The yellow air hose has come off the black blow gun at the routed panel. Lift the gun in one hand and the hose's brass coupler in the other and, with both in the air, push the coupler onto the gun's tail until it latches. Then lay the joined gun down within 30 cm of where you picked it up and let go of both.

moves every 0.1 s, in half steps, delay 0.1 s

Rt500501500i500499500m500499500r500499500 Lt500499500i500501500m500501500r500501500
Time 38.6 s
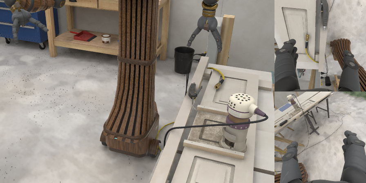C528 R377620626552553433416517448126t500425645i523574647m500574647r477574647e386605740 L586629621500600500406500535126t500576645i523426647m500426647r477426647e630541689

Rt500509500i500491500m500491500r500491500 L504504493497500501500t500491500i500509500m500509500r500509500e500520507
Rt500512500i500488500m500488500r500488500 L506510482493498500500t500488500i500512500m500512500r500512500e502546517
R502498501t500511499i500489499m500489499r500489499 L508516470487498502500t500489500i500511500m500511500r500511500e498572520
Rt500508499i500490499m500490499r500490499 L511524458483496502500t500491500i500511500m500511500r500511500e492586521
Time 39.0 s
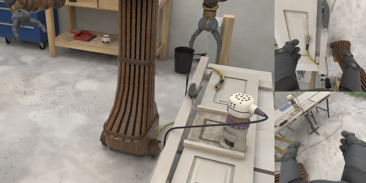C528 R377620626552553433416517448109t500435645i523562647m500562647r477562647e386605740 L588631617499600495406501534110t500565645i523438647m500438647r477438647e630550692

Rt500507500i500489500m500489500r500489500 L508532454481496501500t500493500i500511500m500511500r500511500
Rt500506500i500488500m500488500r500488500 L503536455481496501500t500494500i500511500m500511500r500511500
Rt500507500i500488500m500488500r500488500 L495536456483494502500t500494500i500511500m500511500r500511500
Rt500507500i500488500m500488500r500488500 L488536456484494500500t500493499i500511500m500511500r500511500
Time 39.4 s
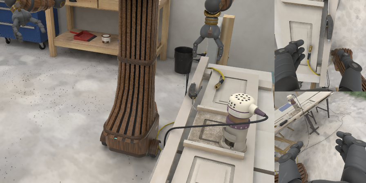C528 R377620626552553433416517448088t500443645i523549647m500549647r477549647e386605740 L588639607498598482405504530090t500558646i523450647m500450647r477450647e625571695

Rt500508499i500488500m500488500r500488500 L480536459487496499500t500492499i500511500m500511500r500511500
Rt500509499i500488500m500488500r500488500 L475536463488496500500t500491500i500504500m500504500r500504500
Rt500510500i500489500m500489500r500489500 L469536466489496498500t500491500i500504500m500504500r500504500
Rt500511500i500495500m500495500r500495500 L464534470491496499500t500490500
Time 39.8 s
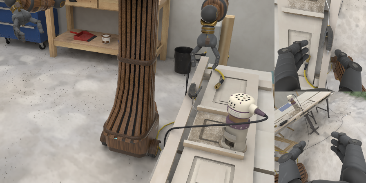C528 R377620626552553433416517448069t500450645i523537647m500537647r477537647e386605740 L584646599499597474404506527074t500550645i523459647m500459647r477459647e616585694

Rt500511500i500496500m500496500r500496500 L459530472493498500500t500498500i500503500m500503500r500503500
Rt500511500 L455526474494498499500t500485499i500510499m500510499r500510499
Rt500501500i500499500m500499500r500499500 L463526481t500496500i500501500m500501500r500501500
Rt500510499i500493499m500493499r500493499 L476526489496500500500i500500499m500500499r500500499
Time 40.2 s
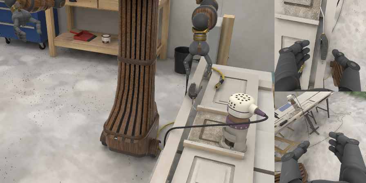C528 R377620626552553433416517448052t500462645i523532647m500532647r477532647e386605740 L574653592500595470403508524057t500539645i523465646m500465646r477465646e600601692

Rt500504500i500499500m500499500r500499500 L485526494i500496500m500496500r500496500
Rt500505500 L489528496
Rt500510498i500497499m500497499r500497499 L491520495
Rt500502500i500502500m500502500r500502500
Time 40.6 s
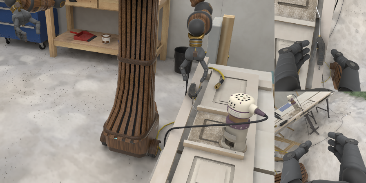C528 R377620626552553433416517448044t500467645i523529646m500529646r477529646e386605740 L571659590499595468403508525061t500540645i523462646m500462646r477462646e594605692

L497500501
Rt500497501i500503501m500503501r500503501
hold
hold
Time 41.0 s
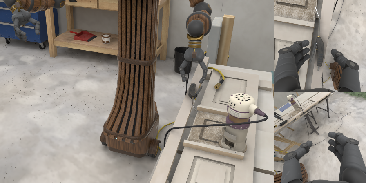C528 R377620626552553433416517448045t500468645i523531647m500531647r477531647e386605740 L571659590500595468403508525061t500540645i523461646m500461646r477461646e594605692

hold
R500498500 L502498501
hold
hold
L500500500t500499499i500501500m500501500r500501500
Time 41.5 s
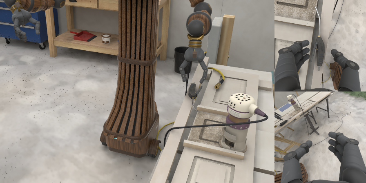C528 R377620626552553433416517448046t500468645i523531647m500531647r477531647e386605740 L571659590500595468403508525061t500540645i523461646m500461646r477461646e595605692

L503506499t500498499
L504514498t500493499i500504500m500504500r500504500
L502526497t500498500i500501500m500501500r500501500
L501536494500502500500t500494500i500504500m500504500r500504500
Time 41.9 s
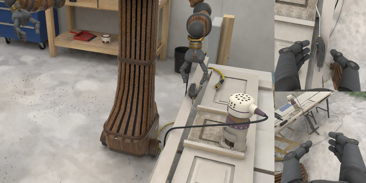C528 R377620626552553433416517448046t500468645i523531647m500531647r477531647e386605740 L571662590499595468403508525056t500537644i523464646m500464646r477464646e593606692

L505542491t500498500
L504544489498502499500t500496500
L503540490t500490498i500505499m500505499r500505499
L502530492t500498500i500501500m500501500r500501500
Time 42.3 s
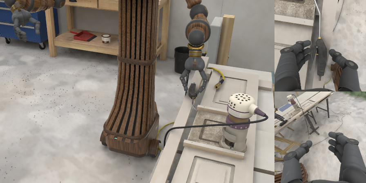C528 R377620626552553433416517448046t500468645i523531647m500531647r477531647e386605740 L572672588499595468404508526048t500532644i523467646m500467646r477467646e588608690

L500518496500500500500t500502500i500501500m500501500r500501500
L499512497t500505501
Lt500503501
hold
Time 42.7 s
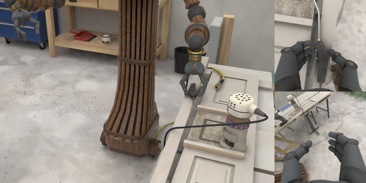C528 R377620626552553433416517448046t500468645i523531647m500531647r477531647e386605740 L572675587499595468404508526049t500534645i523468646m500468646r477467646e586609689

Lt500496500i500504500m500504500r500504500
Lt500495500
Lt500495500i500505500m500505500r500505500
Lt500501500i500504500m500504500r500499500
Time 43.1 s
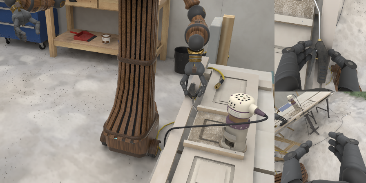C528 R377620626552553433416517448046t500468645i523531647m500531647r477531647e386605740 L572675587499595468404508526043t500532645i523471646m500471646r477470646e586609689

L502500501t500501500i500504500m500504500
Li500504500m500504500
Li500504500m500504500
Li500504500m500499500r500499500
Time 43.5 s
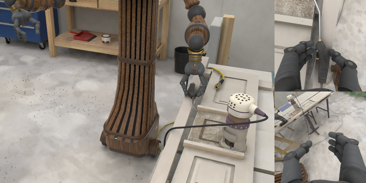C528 R377620626552553433416517448046t500468645i523531647m500531647r477531647e386605740 L572675587499595468404508526041t500533645i523476646m500475646r477469646e586609689

Lt500499500i500504500m500499500
Li500504500
Li500504500
Li500504500
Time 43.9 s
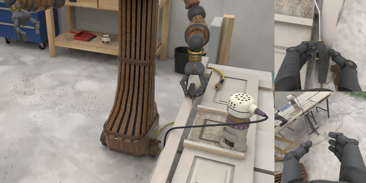C528 R377620626552553433416517448046t500468645i523531647m500531647r477531647e386605740 L572675587499595468404508526042t500533645i523479646m500474646r477468646e586609689

Li500499500
Lt500493499i500501500m500503500r500503500
Lt500487497i500504499m500506499r500506499
Lt500484496i500508498m500508498r500508499
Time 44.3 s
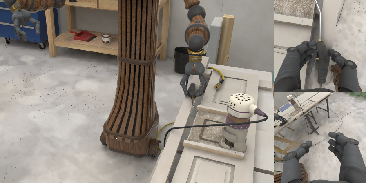C528 R377620626552553433416517448046t500468645i523531647m500531647r477531647e386605740 L572675587499595468404508526039t500532645i523480646m500475647r477470646e586609690

hold
Lt500484496i500508498m500508498r500506499
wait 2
R503502499501500498500 L502488501
R506504497504502498500 L501476503
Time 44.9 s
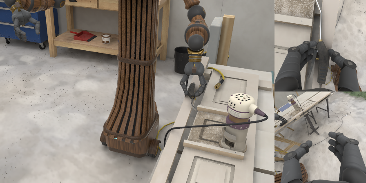C528 R377620626552553433416517448046t500468645i523531647m500531647r477531647e386605739 L572675587499595468404508526037t500531645i523482646m500476646r477472646e587609690

R512508491507504495500 L494462506t500486496i500506498r500505499
R517512487509506492500 L485452510501500503500t500489497i500505498m500506499r500504499
R518516485512508491500 L465450508501502505500t500487497
R522520482515508490500 L447454504504502509500t500486496i500507498m500507498r500505499
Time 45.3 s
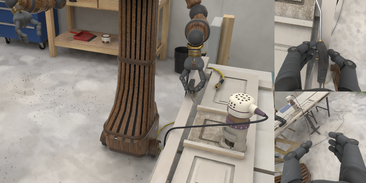C528 R380623623552554434415524452046t500468645i523531647m500531647r477531647e389606736 L570666588498595468404507526038t500530645i523482646m500475646r477471646e589607691

R523520481516508488500 L425464498504502514500t500484496m500509498r500507499
R525520480514508487500 L411476495504502516500
R527520481516508488500 L405480493503502518500
R529518482516506488500 L402482494503502518500t500485496
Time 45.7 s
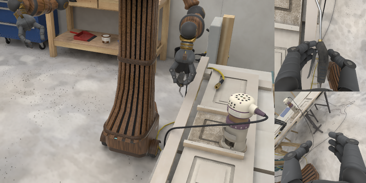C528 R386627619554557437416537461046t500468645i523531647m500531647r477531647e394606730 L552659588488595471404496528037t500530645i523481646m500475647r477471647e581610687

R531516483515506490500 L401482496503504518500
R532516481517508491500 L401484496505504519500
R533516482517508491500 L402484494505502519500
R535516483517506491500 L400482493503502518500
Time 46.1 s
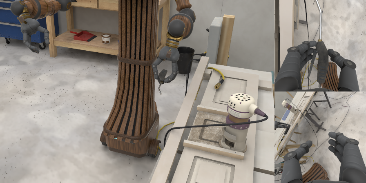C528 R393631615555560442417548471046t500468645i523531647m500531647r477531647e399606724 L529656587473593474406481530037t500530645i523481646m500475647r477471647e567613683

R535514483517506491500 L400484493503502518500
R537512484517506491500 L402486494503502518500
R539514485517506491500 L401488496503504518500
R541512485517506491500 L401490496503504518500
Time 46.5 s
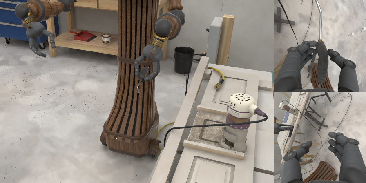C528 R401635611557563447420557482046t500468645i523531647m500531647r477531647e405605719 L507653585461589477410468531037t500530645i523481646m500475647r477471647e552613680

R543512486517506491500 L402494494505502519500
R543512486518506492500 L402498494505502519500
R546510485518506492500 L401498496503502518500
R545508487517506494500 L399498495503502518500
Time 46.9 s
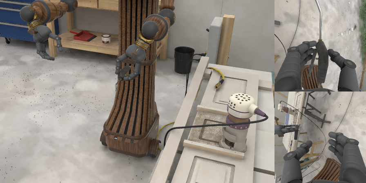C528 R410638608559566453423564494046t500468645i523531647m500531647r477531647e410603713 L484652584448583481416455531037t500530645i523481646m500475647r477471647e539610676

R548508489519506495500 L400498493503502518500
R550506489519506495500 L402498494503504518500
R550506490519506495500 L402500494503504518500
R550506489519506495500 L404498495503502518500
